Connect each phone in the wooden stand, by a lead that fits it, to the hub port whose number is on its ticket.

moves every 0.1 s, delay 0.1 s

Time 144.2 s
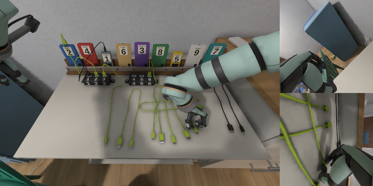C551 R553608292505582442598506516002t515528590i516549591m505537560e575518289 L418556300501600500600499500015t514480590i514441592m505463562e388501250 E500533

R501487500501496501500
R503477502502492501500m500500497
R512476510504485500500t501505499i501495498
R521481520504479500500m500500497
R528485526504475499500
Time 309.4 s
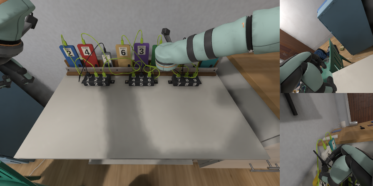C551 R546570371502546589600496500001t515529590i516547592m505538552e568515289 L419556301500600499594500534015t514480590i514442591m506463562e393499255 E500533

hold
hold
R500500509505501500500t500506497i501494496
R500501519510500500500
R500502520510500500500t501506497e485515507
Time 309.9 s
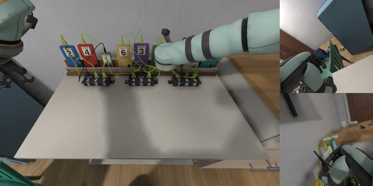C551 R547570375502542591600496499001t514529590i515547592m505538553e567516290 L419556301500600499594500534015t514480590i514442591m506463562e393499256 E500533

R501502515509500500500t501507497e486513506
R500501507t501508496i501493495e492510504
R500499501t501506497i501494496
Rt501504498i501496498
hold
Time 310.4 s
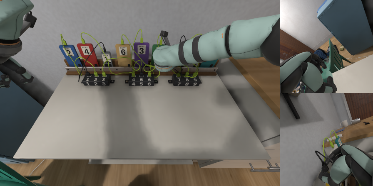C551 R546570380502532595600496499001t515529590i515547591m505538553e562520292 L419556300500600499594500534015t514480590i514442591m506463562e393499255 E500533

hold
R506500500t500504498
R510501499
R511500499500499501500
R510500501
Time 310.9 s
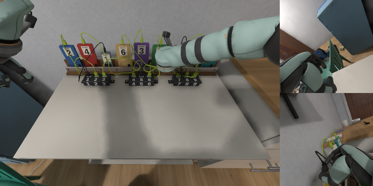C551 R549571380502532595600496499001t515529590i516547591m505538553e564520292 L419556300500600499594500534015t514480590i514442591m506463562e393499255 E500533

R506500505
R502499508
R498499508
R495499506
R493498502
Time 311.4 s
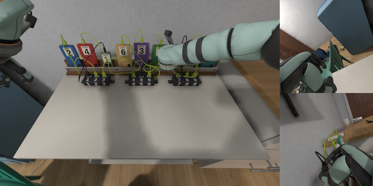C551 R550572384501533595600497500001t515529590i516547591m505538553e565522292 L419556300500600499594500534015t514480590i514442591m506463562e393499255 E500533

R491498499
R494498494
R497499490
R499499489
R501498490
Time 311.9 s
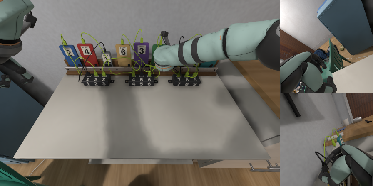C551 R547572382501532595600497500001t515529590i516547591m505538553e562522293 L419556300500600499594500534015t514480590i514442591m506463562e393499255 E500533

R502498493
hold
hold
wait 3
R500498499
hold
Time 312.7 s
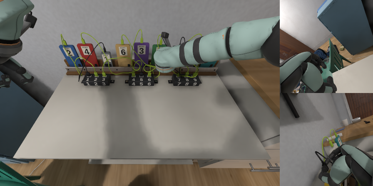C551 R547571380501533595600497500001t515529590i516547591m505538553e563521292 L419556300500600499594500534015t514480590i514442591m506463562e393499255 E500533

R500498498
hold
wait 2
R501499499
R501500499
R501500499
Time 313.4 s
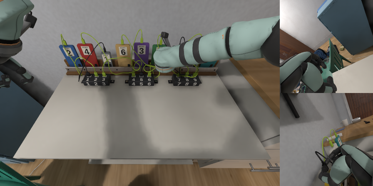C551 R547571380501533595600497500001t515529590i516547591m505538553e563521292 L419556300500600499594500534015t514480590i514442591m506463562e393499255 E500533

R501501499
R501501499
R501500499
R501500500
hold
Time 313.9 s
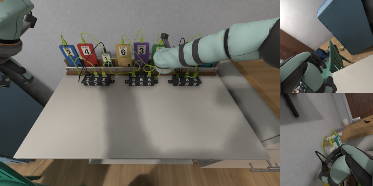C551 R547573380501533595600497500001t515529590i516547591m505538553e563521292 L419556300500600499594500534015t514480590i514442591m506463562e393499255 E500533

hold
hold
R501501499t501507497i501493496
R501503499500500501500t501508497i501492496
R501505499t501509496i502491495
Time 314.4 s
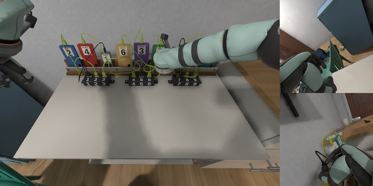C551 R547573381501532595600497500001t515529590i515547591m505538553e563522293 L419556301500600499594500534015t514480590i514442591m506463562e393499255 E500533

R501505499t500511495i502490494
R500503499t501512494i502488493
R501503500t500514493i500487492
R501504500t501515491i502486490
R501504499t501517490i503484489
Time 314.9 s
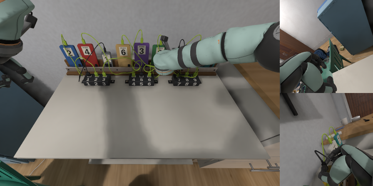C551 R547575381501532595600497500001t516529590i516547592m505538553e563523293 L419556301500600499594500534015t514480590i514442591m506463562e393499256 E500533

R500505499
R500505500
hold
R500504500
R500505500
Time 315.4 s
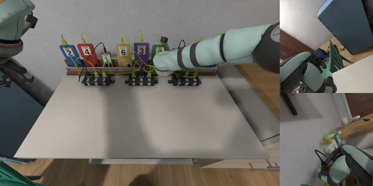C551 R547576381501532595600497500001t516529590i516547592m505538553e562524294 L419556301500600500594500534015t514480590i514442591m506463562e393499256 E500533

hold
R500505500
hold
R500504499
R500504499
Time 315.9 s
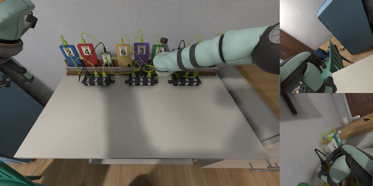C551 R547577381501532595600497500000t517530590i516547592m505538553e562525294 L419556301500600499594500534015t514480590i514442591m506463562e393499256 E500533

hold
hold
hold
R500505500
R500506500
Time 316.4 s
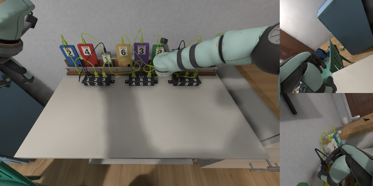C551 R547577381501532595600497500000t517530590i516547592m505538553e562525294 L419556301500600500594500534015t514480590i514442591m506463562e393499256 E500533

hold
R500505499
R500506499
R500506500
hold
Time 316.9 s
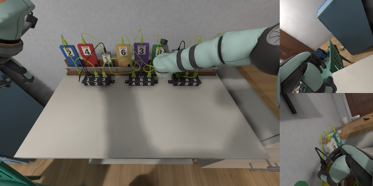C551 R547578381501532595600497500000t518530590i516547592m505538553e562525294 L419556301500600500594500534015t514480590i514442591m506463562e393499256 E500533

R500505500
R500506500
hold
R500507500
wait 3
R500501500500500500500t499515491i503485490m500499501
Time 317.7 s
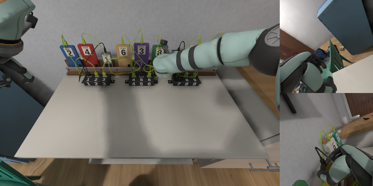C551 R547578381501532595600498500000t519530590i516547592m505538553e562526295 L419556301500600500594500534015t514480590i514442591m506463562e393499257 E500533

Rt497505496i501495495m500499504
R499501501t495495500i499507499m500499507
R499501498t495491501i498512500m500500505
R500498487499500500500t495489503i498513501m500500502
R499495475497500500500t494488503m500500502
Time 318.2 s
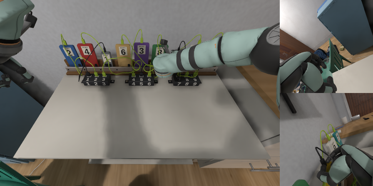C551 R547578380501532595600498500004t518528589i515553591m505537559e562525294 L419556301500600499594500534015t514480590i514442591m506463562e393499255 E500533

R499491462491500500500t494490500m500499503
R501487454485500500500t499498499i500499500
R504486451481501500500t501502499m500500502
R508486451478501501500
R515485453477501501500t501502500
